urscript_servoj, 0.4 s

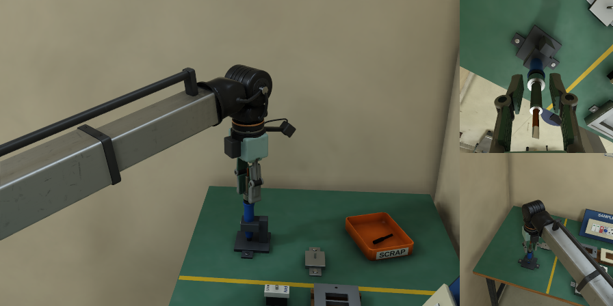R joints 40 96 194 194 0 -97 -167, 692 -545 931, 0 0 -100, -80 -60 0, 34. Torso joints 573. Camera -247 -640 1459, 90 13 -42, 13 -99 -3
servoj([0.7049, 1.6829, 0.194, 0.194, 0.0009, -1.6860, -2.9181])
rq_move(165)
set_torso([0.573])

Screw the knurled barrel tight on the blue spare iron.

servoj([0.7049, 1.6829, 0.194, 0.194, 0.0009, -1.6859, -2.9266])
rq_move(255)
